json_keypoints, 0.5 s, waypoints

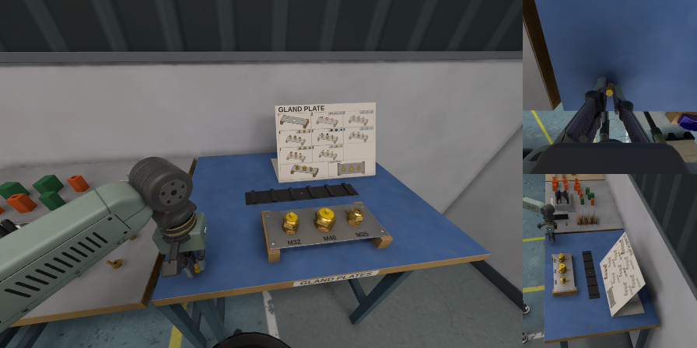R 473 114 908, 0 0 -100, 0 -100 0, 10. Base. Camera 243 -11 1323, 81 -11 -58, -13 -99 0
{"arm": {"points": [472.9, 114.3, 1028.1, 472.8, 129.3, 908.1, 472.8, 99.5, 908.0]}, "base": [0.0, 0.0, 0.000]}

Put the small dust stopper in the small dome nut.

{"arm": {"points": [476.1, 92.8, 1101.4, 476.4, 107.3, 981.4, 476.3, 78.5, 981.4]}, "base": [0.3, 0.4, 0.000]}
